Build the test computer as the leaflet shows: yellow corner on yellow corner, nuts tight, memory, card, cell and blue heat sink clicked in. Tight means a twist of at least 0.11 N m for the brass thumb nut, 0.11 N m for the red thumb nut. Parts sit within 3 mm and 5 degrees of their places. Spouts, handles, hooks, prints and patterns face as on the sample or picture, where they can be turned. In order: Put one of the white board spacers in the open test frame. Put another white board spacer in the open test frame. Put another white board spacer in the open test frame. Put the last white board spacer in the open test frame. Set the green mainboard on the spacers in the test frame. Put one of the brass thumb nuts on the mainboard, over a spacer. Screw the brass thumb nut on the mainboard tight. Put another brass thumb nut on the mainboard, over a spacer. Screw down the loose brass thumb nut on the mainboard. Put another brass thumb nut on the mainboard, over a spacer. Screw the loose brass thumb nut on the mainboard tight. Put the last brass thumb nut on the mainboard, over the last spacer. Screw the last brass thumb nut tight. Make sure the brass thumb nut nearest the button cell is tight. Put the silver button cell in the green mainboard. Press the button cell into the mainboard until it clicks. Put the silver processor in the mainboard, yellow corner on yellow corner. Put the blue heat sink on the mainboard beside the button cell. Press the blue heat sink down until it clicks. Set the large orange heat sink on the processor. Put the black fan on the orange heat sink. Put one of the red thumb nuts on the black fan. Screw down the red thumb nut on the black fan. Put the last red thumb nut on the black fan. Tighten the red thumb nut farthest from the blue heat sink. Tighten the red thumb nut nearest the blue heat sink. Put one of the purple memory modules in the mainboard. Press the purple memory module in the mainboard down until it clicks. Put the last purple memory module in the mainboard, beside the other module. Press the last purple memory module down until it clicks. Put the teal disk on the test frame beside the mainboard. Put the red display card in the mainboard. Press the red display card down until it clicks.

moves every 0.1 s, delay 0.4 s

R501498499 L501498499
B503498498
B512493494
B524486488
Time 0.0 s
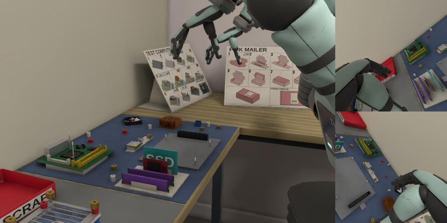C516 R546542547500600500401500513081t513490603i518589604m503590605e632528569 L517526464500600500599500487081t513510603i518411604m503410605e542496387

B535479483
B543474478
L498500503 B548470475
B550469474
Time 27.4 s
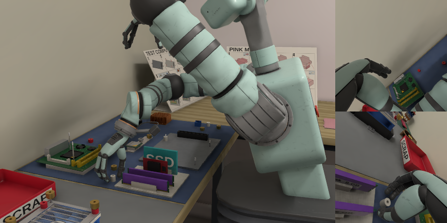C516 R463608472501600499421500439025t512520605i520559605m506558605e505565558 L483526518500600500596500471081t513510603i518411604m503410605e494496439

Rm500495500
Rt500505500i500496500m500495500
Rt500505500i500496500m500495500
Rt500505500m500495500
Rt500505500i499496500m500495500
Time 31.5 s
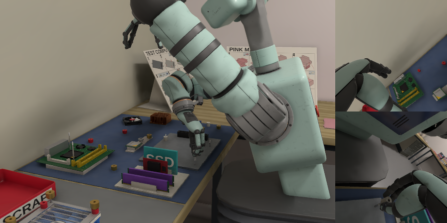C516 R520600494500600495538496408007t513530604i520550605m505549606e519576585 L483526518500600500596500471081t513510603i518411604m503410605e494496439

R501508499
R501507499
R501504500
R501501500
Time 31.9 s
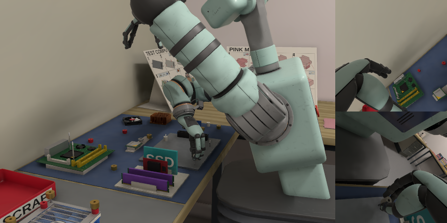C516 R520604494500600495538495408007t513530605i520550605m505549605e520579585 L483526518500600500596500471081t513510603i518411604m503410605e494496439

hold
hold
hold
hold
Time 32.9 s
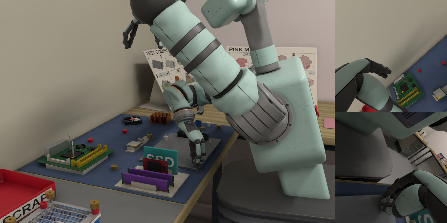C516 R520606494500600495538495408008t513529605i520550605m505550606e521580585 L483526518500600500596500471081t513510603i518411604m503410605e494496439

Rt500493499i500508500m500507499
Ri500505500
Rt500495500
Rm500502500
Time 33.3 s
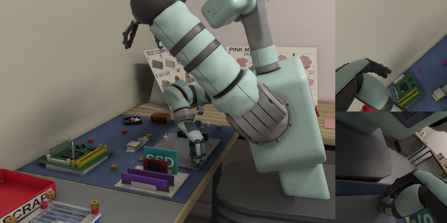C516 R520606494500600495538495408014t513527605i520554605m505553606e521580585 L483526518500600500596500471081t513510603i518411604m503410605e494496439

hold
hold
hold
R501498499
R501493499
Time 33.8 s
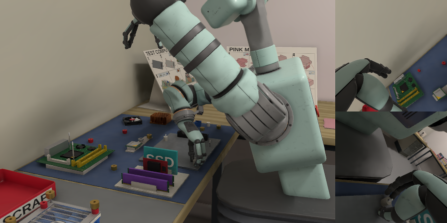C516 R520606494500600495538495408025t512521605i520558605m505558605e521580585 L483526518500600500596500471081t513510603i518411604m503410605e494496439

R501485499
R502478507
R505474521
R508478536
R511488548e538491540
R513496555501500500500e549494542
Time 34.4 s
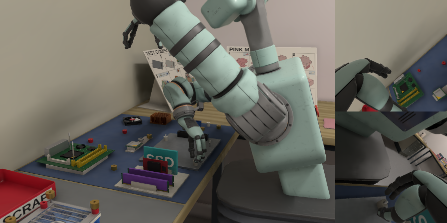C516 R520601495500600495538495408025t512521605i520558605m505558605e520576587 L483526518500600500596500471081t513510603i518411604m503410605e494496439

R513498556502500499500
R510498543
R505499519
hold
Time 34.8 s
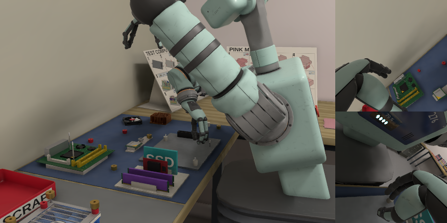C516 R524595515499600495538496408025t512521605i520558605m505558605e536570604 L483526518500600500596500471081t513510603i518411604m503410605e494496439

R500499499
hold
R501499499 L501499499
R501500499e501501498 Le498500501
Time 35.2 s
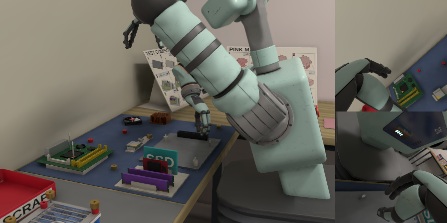C516 R527595527500600496538496408025t512521605i520558605m505558605e548567611 L483526519500600500596500471081t513510603i518411604m503410605e494496439

Re503499498 L501499499e498497500
Re505497497 Le498495500
Re506497497 L501501498e497495500
Re508495496 Le497493499
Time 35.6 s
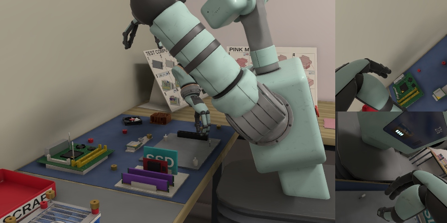C516 R526595527500600496538496408025t512521605i520558605m505558605e548567611 L483526519500600500596500471081t513510603i518411604m503410605e494496439

Re509494495 Le497492500
Re509493495 Le497491500
R501500499e510493494 Le498491500
Re510492494 Le498490500
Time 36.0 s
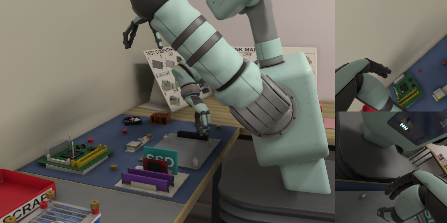C516 R527595527500600496538496408025t512521605i520558605m505558605e551565610 L483526518500600500596500471081t513510603i518411604m503410605e494493438

Re510492493 Le498490500
Re509492493 Le499490500
Re509491493 Le499490500
Re509491493 L501499499e499490501
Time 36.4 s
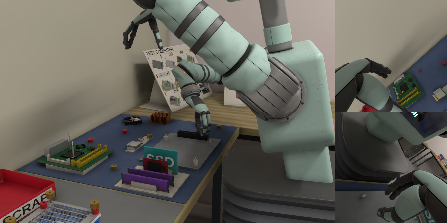C516 R527595527500600496538496408025t512521605i520558605m505558605e556561607 L483526519500600500596500471081t513510603i518411604m503410605e494487437

R500498499e509490493 Le499490501
Re508490492 Le499491500
Re507491493 Le499492500
Re506493494 L501498498e499493500
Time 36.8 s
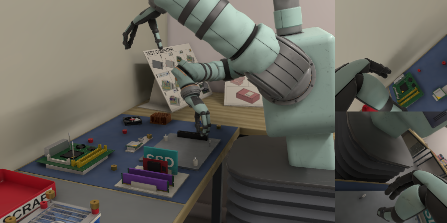C516 R527595527501600496538496408025t512521605i520558605m505558605e560557605 L483526519500600500596500471081t513510603i518411604m503410605e494482437

R501498499e504494495 Le500495501
Re503495497 Le500496501
Re502496497 Le500497500
L501497499
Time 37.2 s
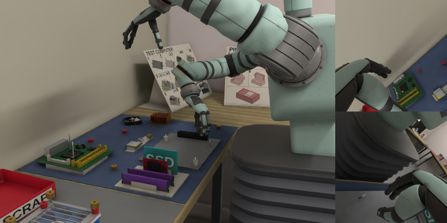C516 R527595526501600496538496408025t512521605i520558605m505558605e564553602 L483526518500600500596500471081t513510603i518411604m503410605e494477437

hold
hold
hold
hold
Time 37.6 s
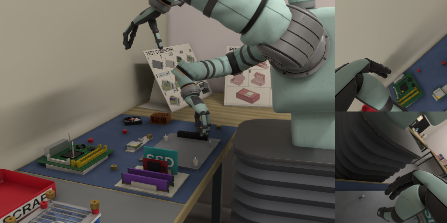C516 R527595527501600496538496408025t512521605i520558605m505558605e565551600 L483526519500600500596500471081t513510603i518411604m503410605e494475437

hold
R503497508
R505497519
R507497531501500501500 L501498499
R509498541
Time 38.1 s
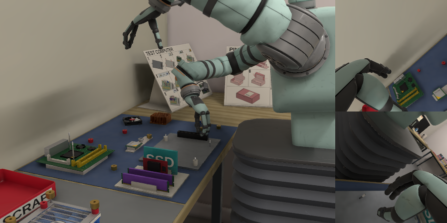C516 R527595527500600496538496408025t512521605i520558605m505558605e565551601 L483526519500600500596499471081t513510603i518411604m503410605e494475437

R511497548501500500500
R512497552502499499500
R512497553
R512497553502500500500
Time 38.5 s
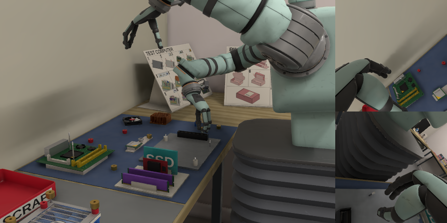C516 R529595540499600497538497408025t512521605i520558605m505558605e574546607 L483526519500600500596500471081t513510603i518411604m503410605e494475437

R512497553502500500500
R512498552502500500500
R511502548502500500500
R509507541
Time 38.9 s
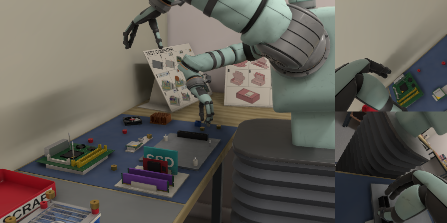C516 R534594561500600498538498408025t512521605i520558605m505558605e588535612 L483526519500600500596500471081t513510603i518411604m503410605e494475437

R506511526
R503513512
R501508504
R501501500
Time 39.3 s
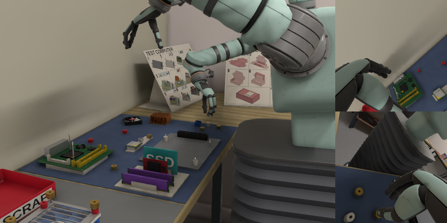C516 R538595584499600500538500408025t512521605i520558605m505558605e595529614 L483526519500600500596500471081t513510603i518411604m503410605e494475437

R501498499501500500500
hold
hold
hold
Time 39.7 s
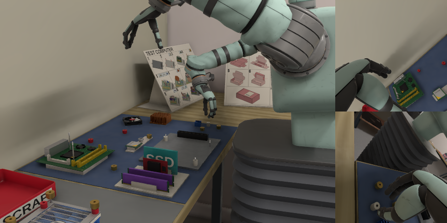C516 R539600590500600500538500408025t512521605i520558605m505558605e595531613 L483526519500600500596500471081t513510603i518411604m503410605e494475437

R500498498
R500498497
hold
hold
hold
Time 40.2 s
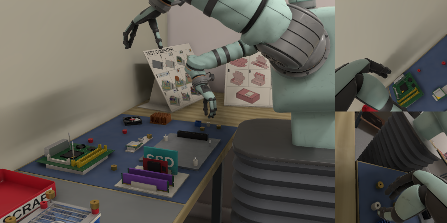C516 R539600590500600501538501408025t512521605i520558605m505558605e595531613 L483526519500600500596500471081t513510603i518411604m503410605e494475437

R501506499
R501513499
R501514499
R501511499
R501508499
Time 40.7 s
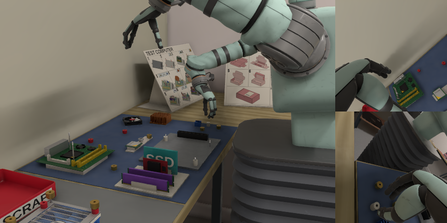C516 R539600589500600501538501408025t512521605i520558605m505558605e595532613 L483526519500600500596500471081t513510603i518411604m503410605e494475437

R501506499
R501503499
hold
hold
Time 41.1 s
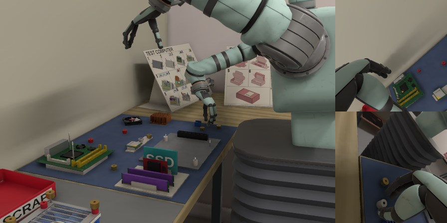C516 R539606589500600500538500408025t512521605i520558605m505558605e595536612 L483526519500600500596500471081t513510603i518411604m503410605e494475437

Rt500504500i500498500m500498500
Rt500506500i500496500m500495500
Rt500506500i500496500
Rt500505500i500495500m500495500
Rt500505500i500495500m500495500
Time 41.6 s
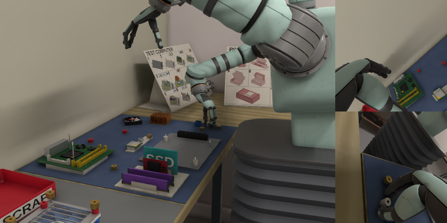C516 R540608590500600501538501408024t512521605i520558605m505558605e594537612 L483526519500600500596500471081t513510603i518411604m503410605e494475437

Rt500505500i500495500m500495500
Rt500505500i500495500m500495500
Rt500501500i500495500m500499500
Rt500504498i500499499m500499499
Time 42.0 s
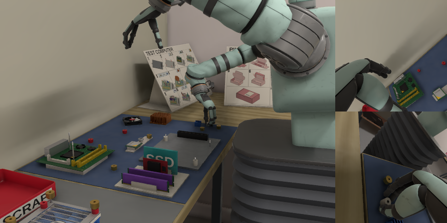C516 R540608590500600501538501408011t513528605i520551605m505551605e594536612 L483526519500600500596500471081t513510603i518411604m503410605e494475437

Rt501506498i500499499m500499499
Rt501508498i500498499m500497499
Rm500496499
Rt501505499i499496499
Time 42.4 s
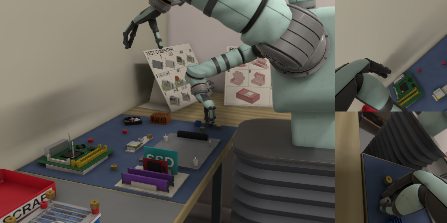C516 R540608589500600501538501408008t512529605i520549606m505550605e594536612 L483526519500600500596500471081t513510603i518411604m503410605e494475437

hold
hold
R501490498
R500481494
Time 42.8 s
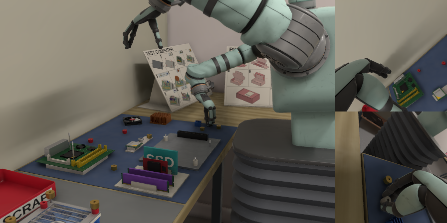C516 R539608590500600501538501408006t513531605i521550606m505549605e594536612 L483526519500600500596500471081t513510603i518411604m503410605e494475437

R499478481
R497478466500500499500
R496482453
R495488445
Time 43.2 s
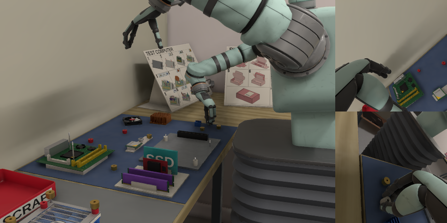C516 R539603587500600501538501408007t513530605i520549605m505549605e595534613 L483526519500600500596500471081t513510603i518411604m503410605e494475437

R495492443
R495492443
R495492442499500500500
R495493442
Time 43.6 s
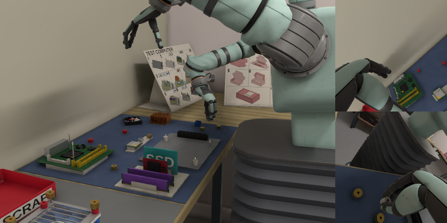C516 R538597569501600502539501408007t513530605i520549605m505549605e591534613 L483526518500600500596500471081t513510603i518411604m503410605e494475437

R496497446
R497502453
R498508468
R499511483
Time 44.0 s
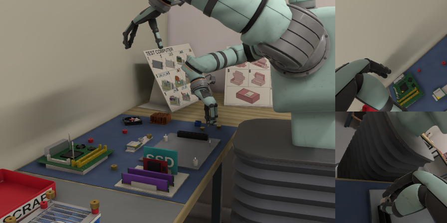C516 R535595544501600501539501408007t513530605i520549605m505549605e579542609 L483526519500600500596500471081t513510603i518411604m503410605e494475437

R500507493
R501502498
hold
hold
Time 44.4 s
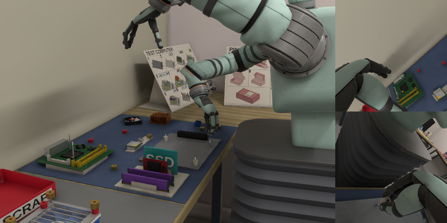C516 R534598530501600501539501408007t513530605i520549605m505549605e570550603 L483526518500600500596500471081t513510603i518411604m503410605e494475437

R500500499499500500500
R501502499
R501503499
R501504499
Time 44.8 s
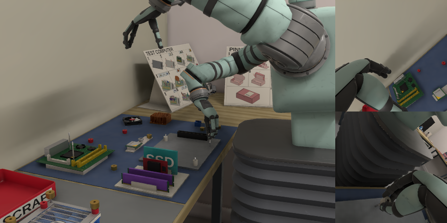C516 R534599530501600501539500408007t513530605i520549605m505549605e571551603 L483526519500600500596500471081t513510603i518411604m503410605e494475437

R501506499
R501508499
R501508499
R501508499
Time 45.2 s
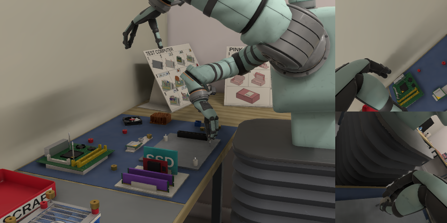C516 R534601530501600500539499408007t513530605i520549605m505549605e571552603 L483526519500600500596500471081t513510603i518411604m503410605e494475437

R501506499
R501504499
hold
hold
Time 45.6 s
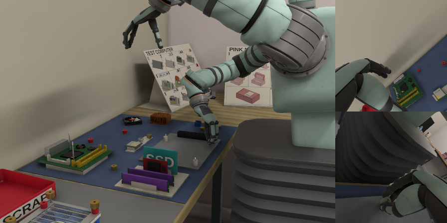C516 R534605530501600500539499408007t513530605i520549605m505549605e572555602 L483526519500600500596500471081t513510603i518411604m503410605e494475437

hold
hold
Li501500500m501500500
Li502500500
Lm502500500
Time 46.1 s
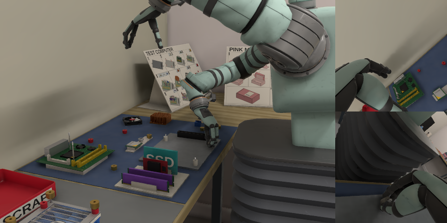C516 R534606530501600500539499408006t513530605i520549605m505549605e573555601 L483526519500600500596500471081t513510603i519411604m504411605e494475437

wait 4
Rt500504499i500498500m500498500 L493506498t500498501i500505501m500503500
Rt500501500i500499500m500499500 L483514498t500492501i500511501m500508500
Rt500499500i500501500m500501500 L473522498500501499500t500488501i500514501m500512500
Rt500499500i500502500 L465529498499502498500t500488501i500512500m500512500
R500499499t500498500i500503500m500502500 L460534497499502498500i500511500m500512500
R500497500t500498500i500503500m500503500 L458536498500502498500t500494499i500511500m500512500
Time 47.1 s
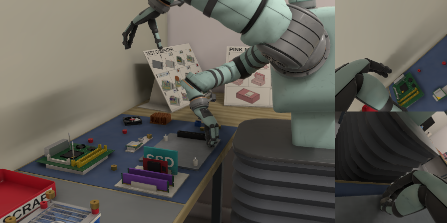C516 R534606530501600500539499408007t513530605i520549606m505549606e573555601 L480528518500600500596499471081t513510603i520414605m505412605e493478437

R501489499t500494500i500505500m500506500 L457537498500502498500t500497498i500511500m500512500
R500480500t500492500i500507500m500507500 L457538497499503498500t500493499i500505500m500511500
R493472508500504500500i500505500 L457538497499503498500t500489500i500505500m500505500
R484468518500510500500e503479510 L457537498500503498500t500489500m500504500
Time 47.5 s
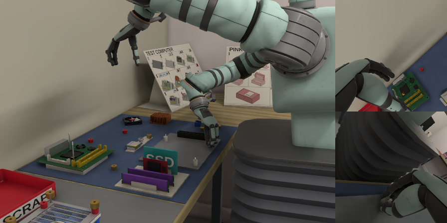C516 R534606530501600500539499408011t512528605i520551606m505551606e572555602 L464542518504600498595496469056t513496606i520429605m505426605e487493436

R476472528500516499500 L456537498500503498500t501487498i500509498m500507498
R469477537500521499500 L459534498500502498500t500500499i500501500m500502500
R465480541501525500500 L476521499t500499500i500501500m500501500
R465480541501527501500t500500499 L493506499t499501501i500497501m500498501
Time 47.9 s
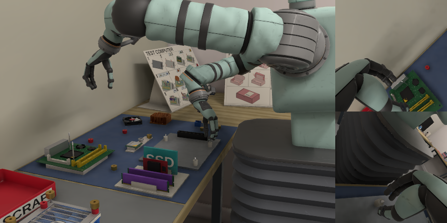C516 R532597533501600500534500406024t512521605i520558606m505557606e572548605 L445560517509600496593491465038t513488605i520438606m505437605e484508439

R466480540501528501500
R465480540501529501500 Lm500499500
R465481540501527501500
R465482540501525501500
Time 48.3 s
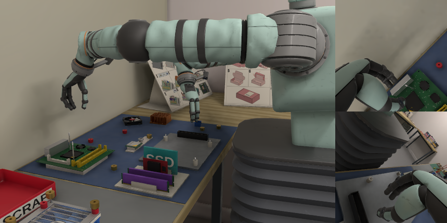C516 R517587549502600500501500400026t512520605i520558606m505558606e577538609 L430572517512599496592487463030t513483604i520441605m505441605e485517446

R467487537501521501500
R471493532501516501500
R480501522501510500500
R490508511501505500500
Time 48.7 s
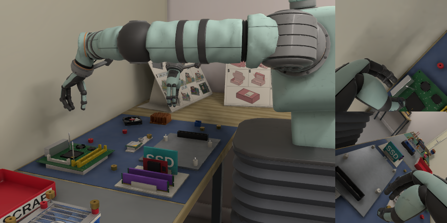C516 R501579568501600500460500408025t512520604i520558606m505558606e577532611 L431572517511599496592488463030t513482605i520440606m505440605e485517445

R497507504501502501500
R500502500
hold
hold
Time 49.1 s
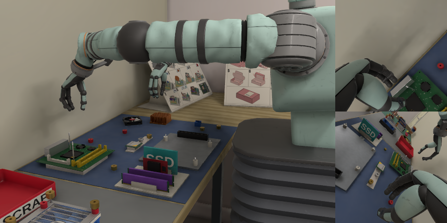C516 R490578581501600500441500419025t512520604i520558606m505558606e573533610 L430572517511599496592488463030t513482605i520440606m505439605e485517445

hold
hold
L502498498
L503497497
hold
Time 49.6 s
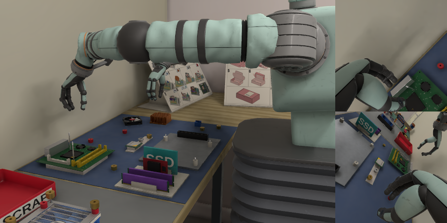C516 R489579581500600500441501420025t512520604i520558606m505558606e573534610 L430572517511599496592488463030t513482605i520440606m505439605e485517445

hold
hold
R501498499 L501498499
R501497499 L501497499
Re498503501 Le498502501
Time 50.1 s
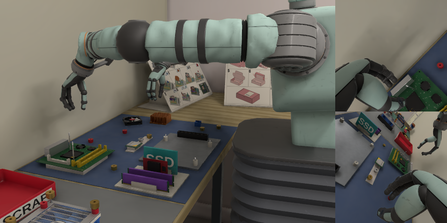C516 R490579581500600500441501420025t512520604i520558606m505558606e573534610 L431572516511599496592488463030t513482605i520440606m505439605e485517445

Re498506502 Le496505500
Re498507503 L501498498e495507499
R500496499e498506503 Le495506498
Re498507504 Le494508498
Re497509504 Le493509498
Re497510504 Le493509498
